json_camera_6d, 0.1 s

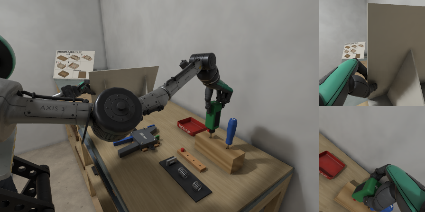R 212 9 712, 2 92 40, 80 -26 54, 37, tips 16 19 124, 23 71 126, 6 70 126, -10 43 56, -22 42 51. L -407 -84 1139, 39 36 84, 39 77 -51, 0, tips 14 -38 124, 22 -50 126, 6 -52 124, -10 -42 56, -22 -42 51. Base. Camera 508, 0 -92 -40
{"right": {"position": [0.212, 0.009, 0.712], "rotation": [-0.597, -0.309, 0.740, 0.802, -0.258, 0.539], "gripper": 0.037, "thumb": [0.016, 0.019, 0.124], "index": [0.023, 0.071, 0.126], "middle": [0.006, 0.070, 0.126], "ring": [-0.010, 0.043, 0.056], "little": [-0.022, 0.042, 0.051]}, "left": {"position": [-0.407, -0.084, 1.139], "rotation": [0.832, -0.531, -0.162, 0.390, 0.767, -0.510], "gripper": 0.000, "thumb": [0.014, -0.038, 0.124], "index": [0.022, -0.050, 0.126], "middle": [0.006, -0.052, 0.124], "ring": [-0.010, -0.042, 0.056], "little": [-0.022, -0.042, 0.051]}, "base": [0.000, 0.000, 0.000]}

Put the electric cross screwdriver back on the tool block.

{"right": {"position": [0.212, 0.008, 0.712], "rotation": [-0.597, -0.308, 0.741, 0.802, -0.260, 0.538], "gripper": 0.039, "thumb": [0.016, 0.018, 0.124], "index": [0.022, 0.073, 0.126], "middle": [0.006, 0.072, 0.126], "ring": [-0.010, 0.043, 0.056], "little": [-0.021, 0.041, 0.052]}, "left": {"position": [-0.411, -0.092, 1.160], "rotation": [0.834, -0.513, -0.202, 0.349, 0.774, -0.528], "gripper": 0.000, "thumb": [0.017, -0.058, 0.116], "index": [0.020, -0.041, 0.121], "middle": [0.006, -0.045, 0.121], "ring": [-0.010, -0.042, 0.056], "little": [-0.022, -0.042, 0.051]}, "base": [0.000, 0.000, 0.000]}
